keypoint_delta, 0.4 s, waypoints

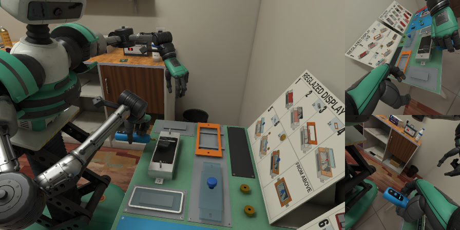R -139 472 650, -15 99 2, 9 -1 100, 26, tips 15 26 123, 23 68 125, 6 68 124, -8 33 86, -21 39 94. L 11 391 848, 0 100 -1, -59 1 81, 42, tips 15 -18 124, 24 -75 125, 6 -76 125, -10 -40 66, -21 -39 60. Base. Camera 513, 0 51 86, 100 -1 0

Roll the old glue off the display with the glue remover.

R502501502498500516495500486t501526490i499488497m500488496r499504507l501500500 L500500500498500504503500496t500499500i500500500m500500500r500500500l501501500 B500500500
